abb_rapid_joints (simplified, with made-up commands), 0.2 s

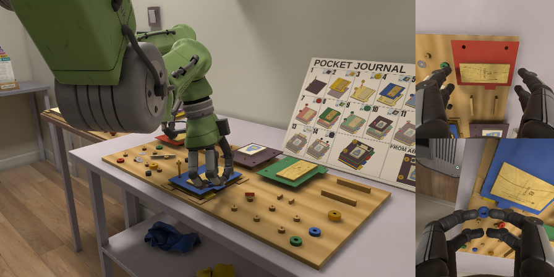R joints -34 -30 50 74 127 119 150, 368 -72 856, 10 -21 -97, 92 39 1, 15, tips 18 -17 131, 18 14 131, -18 10 129, -18 -9 129. L joints 9 25 10 59 39 -116 -150, 580 273 870, 0 0 -100, 100 1 0, 120, tips 18 68 147, 18 -68 147, -18 -68 147, -18 68 147. Torso joints 818. Base. Camera -100 -529 1183, 66 68 -33, 71 -70 -2
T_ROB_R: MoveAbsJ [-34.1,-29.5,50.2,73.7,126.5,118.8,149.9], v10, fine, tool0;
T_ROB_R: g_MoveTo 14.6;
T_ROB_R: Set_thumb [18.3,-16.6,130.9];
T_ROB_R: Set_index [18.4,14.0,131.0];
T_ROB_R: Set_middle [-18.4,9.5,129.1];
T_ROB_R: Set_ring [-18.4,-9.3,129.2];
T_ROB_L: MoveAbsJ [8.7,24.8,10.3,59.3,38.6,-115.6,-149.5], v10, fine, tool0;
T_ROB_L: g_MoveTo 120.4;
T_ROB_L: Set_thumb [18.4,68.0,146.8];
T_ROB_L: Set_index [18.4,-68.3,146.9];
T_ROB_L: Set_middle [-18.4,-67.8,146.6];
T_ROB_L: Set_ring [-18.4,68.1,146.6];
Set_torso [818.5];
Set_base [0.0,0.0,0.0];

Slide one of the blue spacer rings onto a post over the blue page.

T_ROB_R: MoveAbsJ [-40.5,-22.7,51.4,68.6,122.8,125.7,151.5], v300, fine, tool0;
T_ROB_R: g_MoveTo 0.0;
T_ROB_R: Set_thumb [18.3,-13.9,129.4];
T_ROB_R: Set_index [18.4,9.9,128.8];
T_ROB_R: Set_middle [-18.4,9.4,129.2];
T_ROB_R: Set_ring [-18.4,-9.1,129.3];
T_ROB_L: g_MoveTo 120.3;
T_ROB_L: Set_thumb [18.4,67.9,146.9];
T_ROB_L: Set_index [18.4,-68.6,147.0];
T_ROB_L: Set_middle [-18.4,-67.8,146.7];
T_ROB_L: Set_ring [-18.4,68.0,146.7];
